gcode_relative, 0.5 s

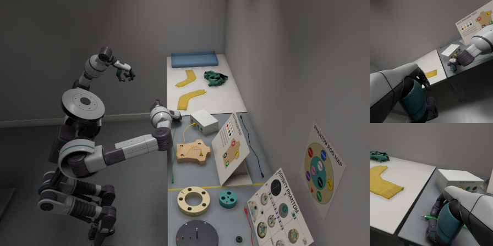R 747 338 5, 10 36 -93, 97 -23 2, 0, tips 25 42 132, 27 68 135, 9 54 86. L 430 496 334, 0 0 -100, -100 -1 0, 9, tips 24 -37 133, 26 -79 135, 8 -54 93. Base. Camera 418 -1527 1357, 17 79 -59, 97 -24 -3

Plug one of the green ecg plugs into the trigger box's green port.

T1 G91 G1 X-0.9 Y0.2 Z27.0
T1 M100 (thumb) -0.4 -1.3 1.0
T1 M100 (index) -0.5 0.2 1.6
T1 M100 (middle) 0.0 0.7 -2.2
